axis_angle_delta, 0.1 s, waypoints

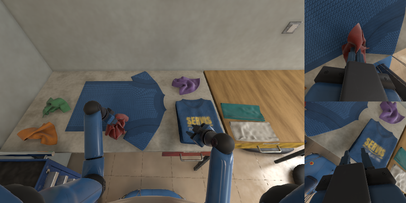R 427 -207 1000, 61 21 -76, 65 -69 32, 36. L 528 233 921, 25 -19 -95, -60 -80 0, 6. Base. Head 0 52. Camera 106 0 1650, 62 0 -78, 0 -100 0

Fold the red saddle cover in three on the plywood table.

right position: 0.0 0.1 0.0; rotation: -0.74 0.56 0.38 0.4
left position: 0.8 -0.3 4.7; rotation: -0.59 -0.80 -0.11 2.5; gripper: 0.3
base: 0.0 0.0 0.0
head: -0.1 0.0
